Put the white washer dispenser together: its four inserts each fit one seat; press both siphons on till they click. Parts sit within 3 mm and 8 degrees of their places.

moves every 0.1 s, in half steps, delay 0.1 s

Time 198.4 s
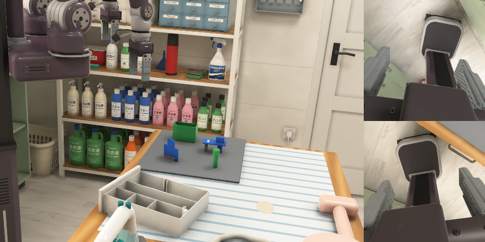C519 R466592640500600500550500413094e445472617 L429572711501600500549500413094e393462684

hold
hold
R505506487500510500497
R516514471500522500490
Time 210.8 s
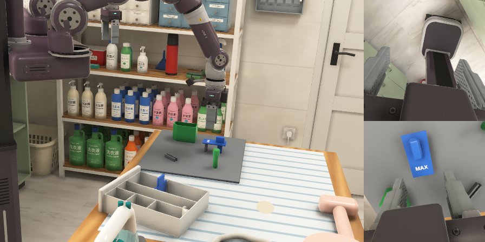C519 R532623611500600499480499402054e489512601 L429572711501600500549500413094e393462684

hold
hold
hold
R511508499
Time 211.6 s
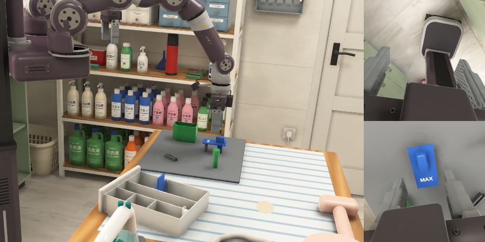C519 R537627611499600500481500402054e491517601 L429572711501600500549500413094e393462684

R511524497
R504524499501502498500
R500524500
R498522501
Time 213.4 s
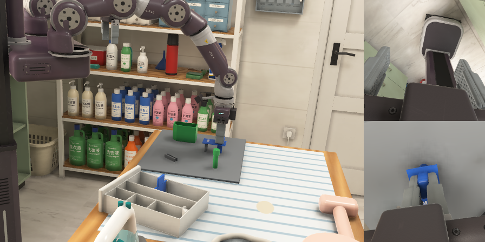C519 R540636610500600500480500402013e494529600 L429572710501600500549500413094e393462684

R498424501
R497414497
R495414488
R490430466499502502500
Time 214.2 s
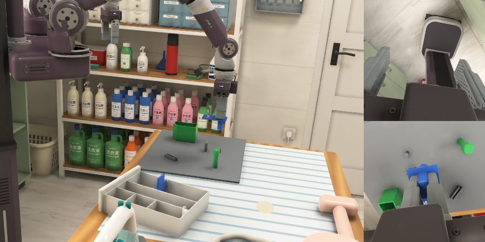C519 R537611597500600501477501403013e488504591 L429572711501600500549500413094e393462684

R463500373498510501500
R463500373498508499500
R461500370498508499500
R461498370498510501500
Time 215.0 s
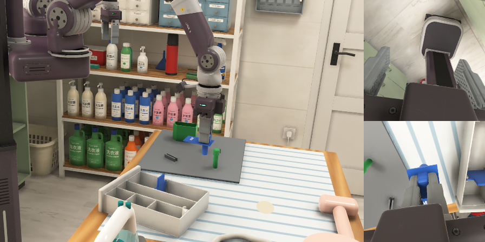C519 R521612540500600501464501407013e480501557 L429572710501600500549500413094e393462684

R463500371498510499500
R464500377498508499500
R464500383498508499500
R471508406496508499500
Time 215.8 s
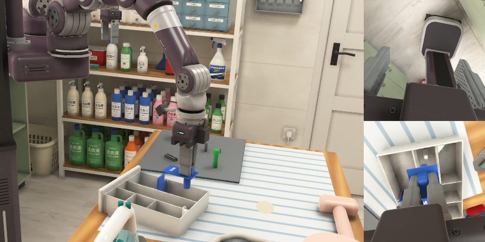C519 R508617498500600500454500411013e471513533 L429572710501600500549500413094e393462684

R498510501
R498500501
hold
hold
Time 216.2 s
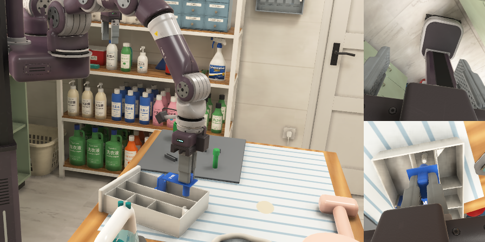C519 R508620497499600499454499411013e472516533 L429572710501600500549500413094e393462684

R498510501501500498504
R498522501
R498526501
R498524499498502499500
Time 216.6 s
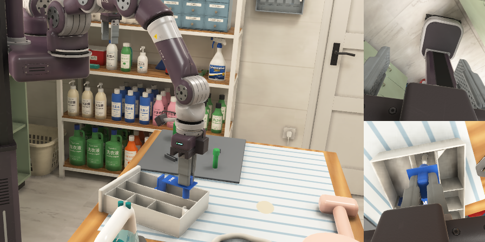C519 R508623497500600500454500411013e472518532 L429572710501600500549500413094e393462684

R498524501
R498524501
R498524501
R498524501
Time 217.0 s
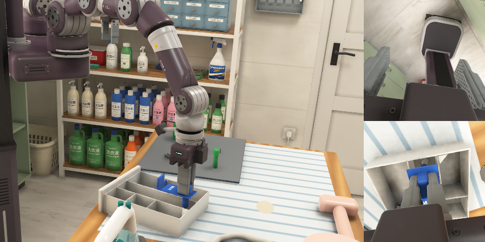C519 R508629497500600499453499412013e473523532 L429572710501600500549500413094e393462684

R498524501
R498522501
R498518499
R498512499
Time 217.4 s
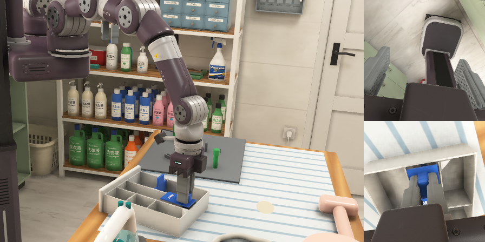C519 R508635497500600499453499412013e473528531 L429572710501600500549500413094e393462684

R498510501
R499514502
R500514500
hold
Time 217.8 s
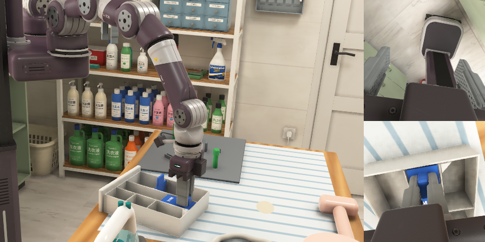C519 R508636497500600499453499412013e473530531 L429572711501600500549500413094e393462684

hold
R498510501
R498504501
R498500501
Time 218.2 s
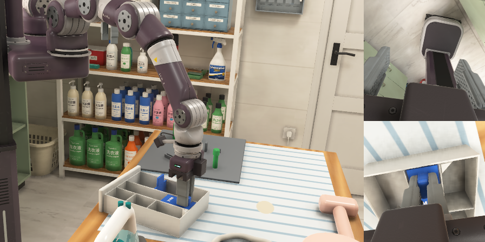C519 R508636497500600499453499412013e473530531 L429572711501600500549500413094e393462684

R498496501
hold
hold
hold
hold
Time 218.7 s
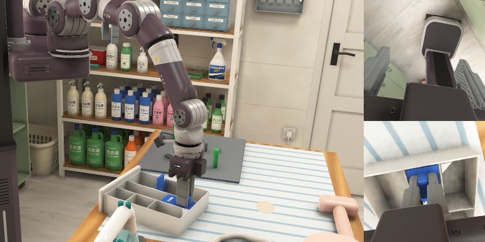C519 R508636497500600499453499412013e473529531 L429572710501600500549500413094e393462684

R498496501500500500514
R498496501500500500511
hold
hold
hold
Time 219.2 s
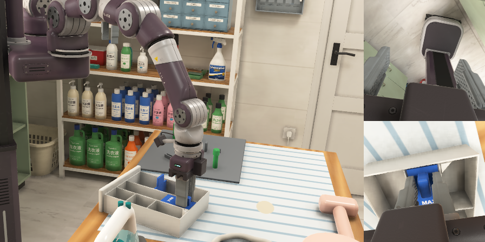C519 R508636497500600499453499412024e473529531 L429572710501600500549500413094e393462684

hold
R500478500
R499456502
R497436503500498500500
R498424508500494500503
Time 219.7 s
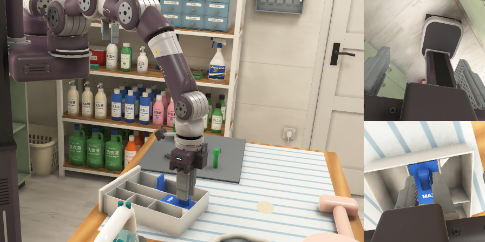C519 R509630497500600499453499412024e473525532 L429572710501600500549500413094e393462684

R498434524502482501500
R498452547502468501505
R502474573500450500500e512450534 Le500502500
R503492592499436502505
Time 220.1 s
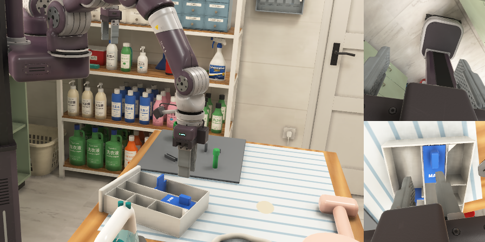C519 R509617505501600499471499404031e472512536 L429572710501600500549500413094e393462684

R501500599499430502500
R501500601502428501505
R501500601502428501500
R501500599502430501505
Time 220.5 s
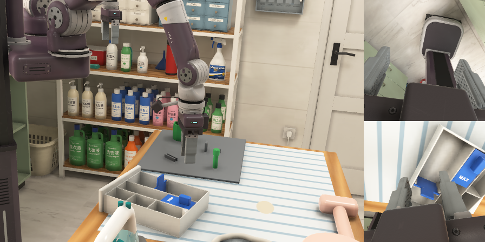C519 R510618526501600499524499403042e476504546 L429572710501600500549500413094e393462684

R503500600502430501500
R501500599502430501505
R501500599500428500500
R501500599500428500505
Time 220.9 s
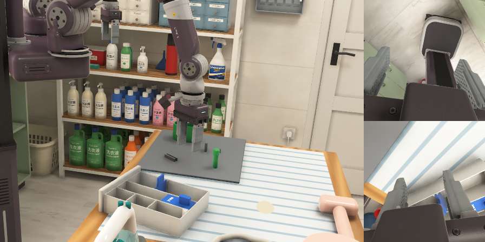C519 R511618549500600499571499430052e480500559 L429572710501600500549500413094e393462684

R501500599502430501500
R501500601502430501505
R503500600502430499500
R501500599502428499505
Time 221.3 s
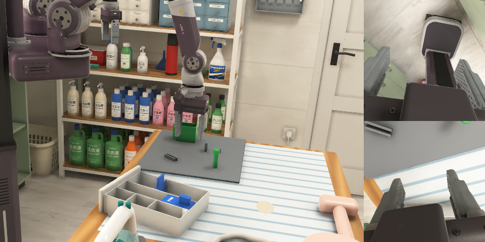C519 R512619571500600499597500477062e482499574 L429572710501600500549500413094e393462684

R502500598502430501500
R503500600502430501505
R503500600502428501500
R503500600502428501505
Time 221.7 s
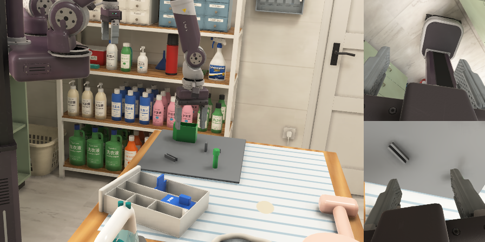C519 R513619593500600499595500531072e483499589 L429572710501600500549500413094e393462684

R503502600502430499500
R502502602502430499505
R503500600502430501500
R502500596502432501503
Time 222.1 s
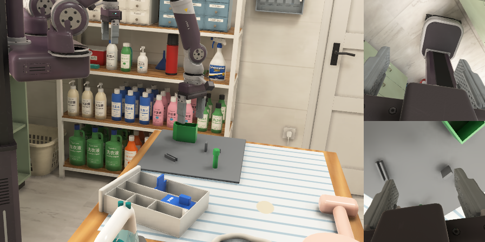C519 R514620615500600499565501576082e482501604 L429572710501600500549500413094e393462684

R503500585502440499500
R502500571502450499500
R501500550502462501500
R500500531502476501500
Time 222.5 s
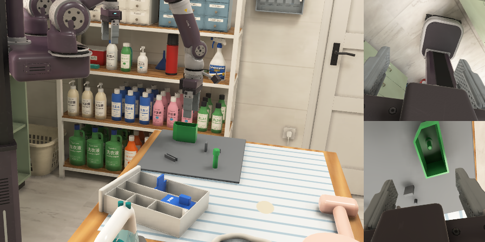C519 R514620633500600499527501596085e480504615 L429572711501600500549500413094e393462684

R500498516
hold
hold
hold
hold
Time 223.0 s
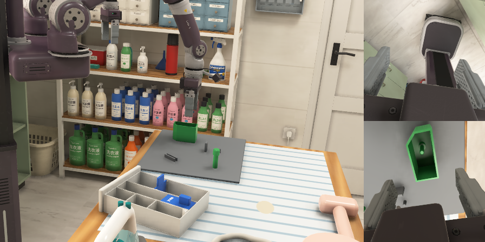C519 R514620636500600500520500598085e480505618 L429572711501600500549500413094e393462684

R489514501
R480528505
R478534505
R481534503
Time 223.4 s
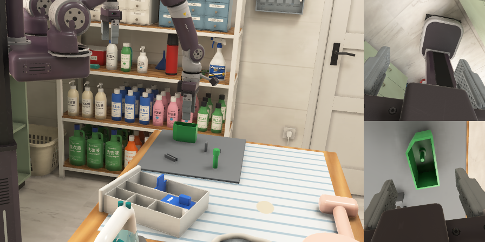C519 R512624637500600500520500598085e480507619 L429572711501600500549500413094e393462684

R487534501
R496530499
R498528499
R498524499
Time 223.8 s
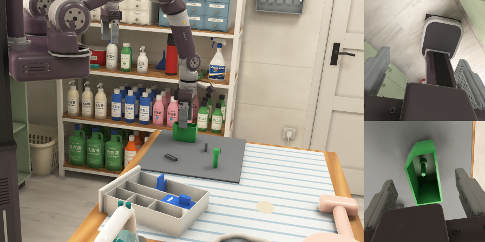C519 R510632637500600500520500598085e481513620 L429572711501600500549500413094e393462684

R498514499
hold
hold
hold
R499498498500500500460
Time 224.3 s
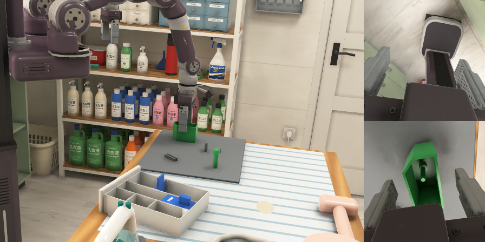C519 R510635637500600500520500598085e482516621 L429572711501600500549500413094e393462684

R499498498500500500460
R498498499500500500460
R498498499500500500460
R498498499501500498490
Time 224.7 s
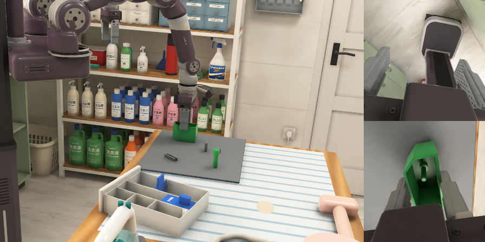C519 R510635637500600500520500598043e482516621 L429572711501600500549500413094e393462684

R499498498501500498490
R499488498500498500490
R498472499
R498448499
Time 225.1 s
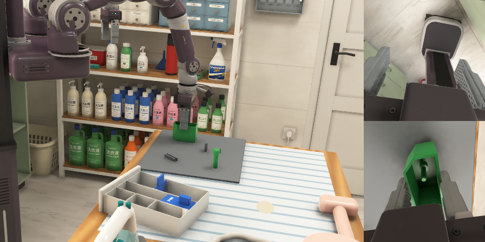C519 R510634637500600500519500598043e482515621 L429572711501600500549500413094e393462684

R498426499
R499416498499502502500
R498414493499504502500
R497426479500514500500
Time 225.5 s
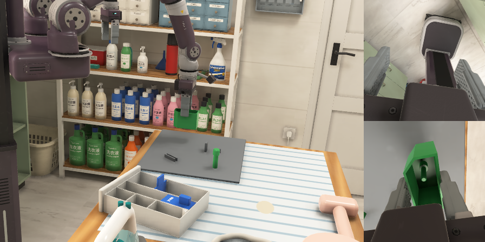C519 R510620637500600500520500598043e478503619 L429572711501600500549500413094e393462684

R497450456499530502500
R495472431499546502500
R493488409498558499500
R492496397498568499500
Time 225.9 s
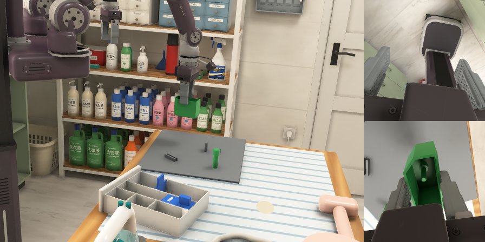C519 R509608628500600501540499592043e475493611 L429572711501600500549500413094e393462684

R490498394499570502500
R490500394499568502500
R490500394498570499500
R490498396498570499500
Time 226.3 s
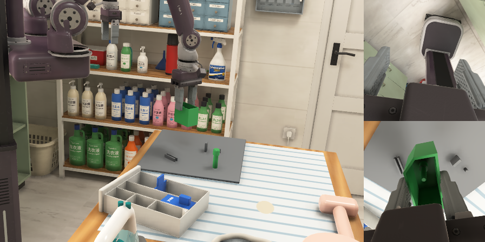C519 R507608605500600501581499559043e476490597 L429572710501600500549500413094e393462684

R488500396498570501500
R490500394498570501500
R490500394498570501500e503498433 Le500502500
R490498394498570499500e499498434
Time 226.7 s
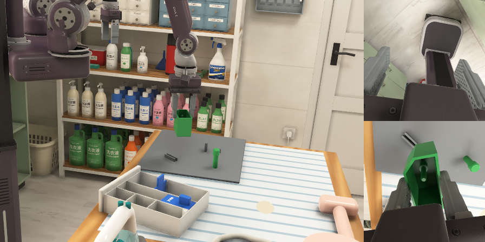C519 R506608582500600501600500510043e476488582 L429572710501600500549500413094e393462684

R490500394498568499500e493502432
R490500396498568499500e492508436
R490498396498570501500e490508435
R490498396498570501500
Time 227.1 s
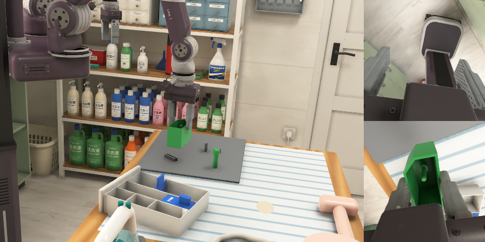C519 R504609559501600501591500458043e474489567 L429572710501600500549500413094e393462684

R490500394498570499500
R490500394498570499500
R490498396498568499500
R490500396498570499500
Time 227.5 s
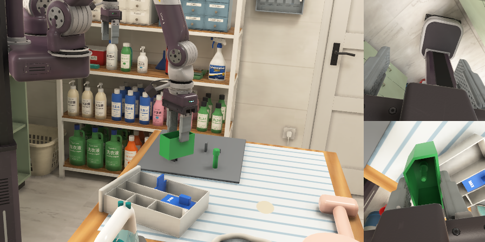C519 R502609536501600501556500417043e471492553 L429572710501600500549500413094e393462684

R490500396498570499500
R490500396500570500500
R490498394500570500500
R491498400498566499500
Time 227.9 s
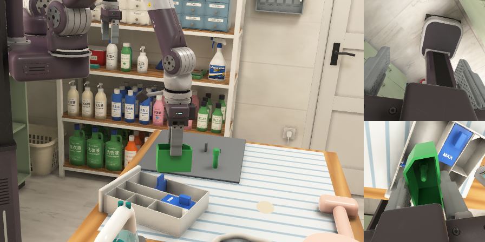C519 R500609512501600501506501400043e467497540 L429572710501600500549500413094e393462684

R491500407498562499500
R491508423498552501500
R494522451498534501500
R496530474498518499500
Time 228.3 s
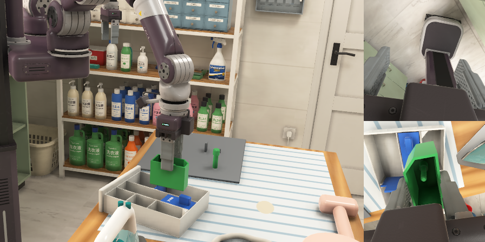C519 R498610492500600501461500408043e465506530 L429572710501600500549500413094e393462684

R498532491
R498524499
hold
hold
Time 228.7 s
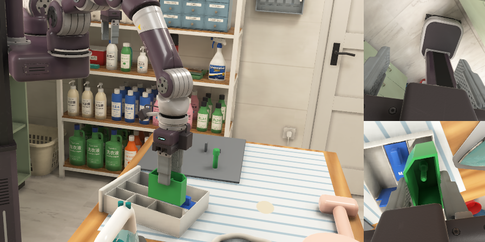C519 R498617489500600500454500411043e465512528 L429572710501600500549500413094e393462684

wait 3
R499498502
hold
hold
R498508501498500499504
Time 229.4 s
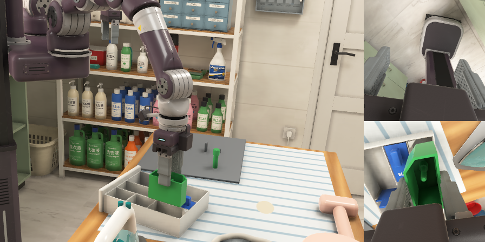C519 R498617489500600500454500411043e465512528 L429572710501600500549500413094e393462684

R498520501
R499524502
R499524502
R498526501
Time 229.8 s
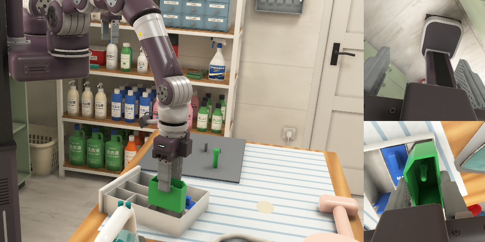C519 R498622489500600499454499411043e466515527 L429572710501600500549500413094e393462684

R498524501
R498522501
R498522501
R498524501
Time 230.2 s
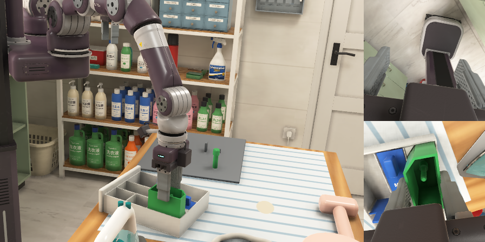C519 R498628489500600499454499411043e467520526 L429572710501600500549500413094e393462684

R498524501
R498522501
R498518501
R498514501
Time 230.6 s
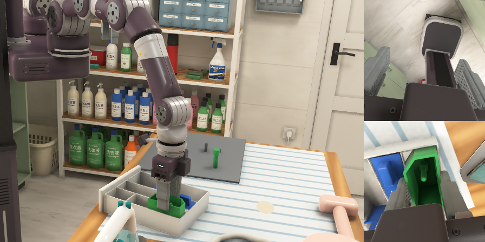C519 R498633489500600499454499411043e467525526 L429572710501600500549500413094e393462684

R498512501
hold
hold
R498500501500500500515
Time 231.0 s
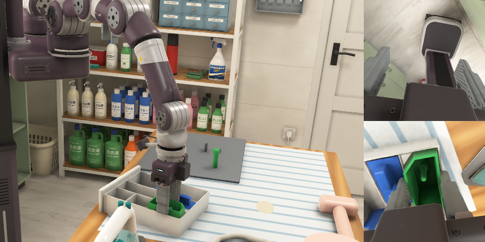C519 R498636489500600499454499411043e467528525 L429572710501600500549500413094e393462684

R498500501500500500512
hold
R500496500
R500492500
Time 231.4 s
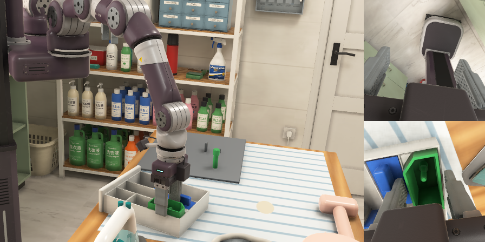C519 R498636489500600499454499411055e467528525 L429572710501600500549500413094e393462684

R498478501
R498460501
R499438504
R501424511502498501500
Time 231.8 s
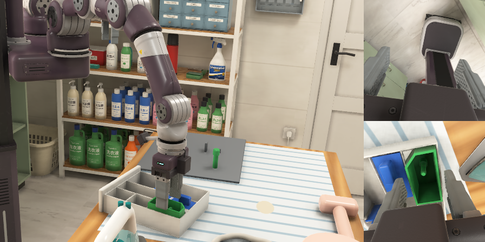C519 R498630489500600499454499411055e467524526 L429572710501600500549500413094e393462684

R510434534502492501500
R520456559500484500503
R531480589500476500500
R539496613502470501500
